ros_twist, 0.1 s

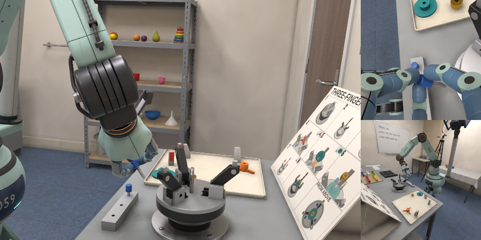R 383 -36 123, -8 69 -72, 71 -46 -53, 9, tips 0 -10 145, 13 5 146, -13 5 146. Base. Camera 595 -646 372, -18 95 -24, 98 20 4

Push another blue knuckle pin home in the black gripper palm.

twist: {linear: {x: 0.033, y: 0.003, z: 0.024}, angular: {x: -0.49, y: -0.75, z: 0.79}}
gripper: {position: 0.000}
thumb: {thumb_x: 0.000, thumb_y: 0.000, thumb_z: 0.000}
index: {index_x: 0.000, index_y: 0.000, index_z: 0.000}
middle: {middle_x: 0.000, middle_y: 0.000, middle_z: 0.000}
cmd_vel: {linear: {x: 0.000, y: 0.000}, angular: {z: 0.00}}
